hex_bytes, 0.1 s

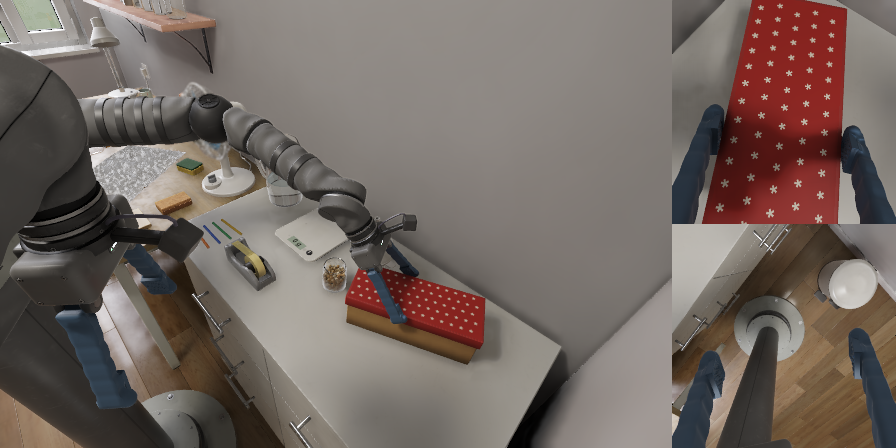R -214 342 208, 0 100 0, 9 0 -100, 124. L 161 560 444, 56 80 -23, -37 -1 -93, 116. Camera 657, 2 64 77, 100 -2 0

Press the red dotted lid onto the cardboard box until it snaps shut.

8008008008008008000007F180181480080080018F
